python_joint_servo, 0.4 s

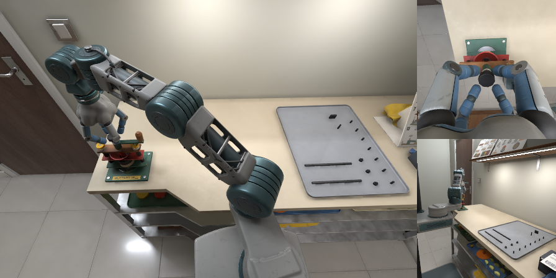R joints -12 -47 45 45 -16 90 -147, 463 468 213, 0 0 -100, -75 -66 0, 41, tips 0 -30 158, 30 0 157, 0 30 157, -30 0 157. Torso joints 587. Base. Head -3 52. Camera 15 160 733, 62 -3 -78, -5 -100 0
arm.servo_j([-0.207, -0.814, 0.788, 0.784, -0.287, 1.568, -2.559])
arm.gripper.move(0.041)
arm.move_thumb(0.000, -0.030, 0.158)
arm.move_index(0.030, 0.000, 0.157)
arm.move_middle(0.000, 0.030, 0.157)
arm.move_ring(-0.030, 0.000, 0.157)
torso.move(0.587)
base.move(0.000, 0.000, 0.000)
head.move(-0.050, 0.899)

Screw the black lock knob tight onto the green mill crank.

arm.servo_j([-0.205, -0.816, 0.789, 0.789, -0.286, 1.563, -2.553])
arm.gripper.move(0.034)
arm.move_thumb(0.000, -0.025, 0.158)
arm.move_index(0.025, 0.000, 0.157)
arm.move_middle(0.000, 0.025, 0.157)
arm.move_ring(-0.026, 0.000, 0.157)
head.move(-0.049, 0.900)
